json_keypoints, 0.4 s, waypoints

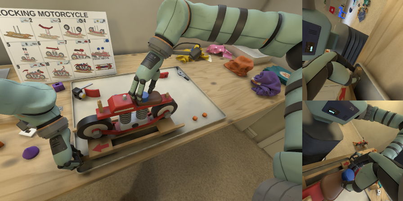R 467 -159 197, 0 1 -100, -42 91 1, 33, tips 13 16 104, 21 61 105, 5 62 105. L 415 52 32, -1 -34 -94, 100 -2 0, 1, tips 13 -30 104, 13 -49 105, 5 -38 53. Base. Head -25 31. Camera 238 -40 452, 58 -37 -73, -41 -90 13
{"right": {"points": [466.9, -159.6, 317.0, 478.0, -183.2, 196.8, 455.8, -134.5, 197.1], "thumb": [12.8, 15.6, 104.2], "index": [20.5, 61.5, 105.3], "middle": [5.0, 62.0, 105.2]}, "left": {"points": [416.2, 92.9, 145.4, 425.7, 52.3, 32.4, 405.1, 52.6, 32.4], "thumb": [13.2, -30.4, 104.5], "index": [13.5, -49.3, 104.8], "middle": [5.1, -37.7, 53.0]}, "base": [0.0, 0.0, 0.000], "head": [-0.442, 0.539]}

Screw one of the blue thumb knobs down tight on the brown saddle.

{"right": {"points": [467.4, -158.1, 318.6, 492.9, -171.9, 198.4, 440.8, -144.3, 198.7], "thumb": [12.9, 13.7, 104.1], "index": [20.0, 64.5, 105.3], "middle": [5.0, 65.1, 105.3]}, "left": {"points": [416.2, 93.2, 145.4, 425.4, 52.4, 32.5, 405.4, 52.8, 32.5], "thumb": [14.7, -46.4, 98.5], "index": [16.2, -33.6, 98.1], "middle": [5.1, -37.7, 52.9]}, "base": [0.0, 0.1, 0.000]}
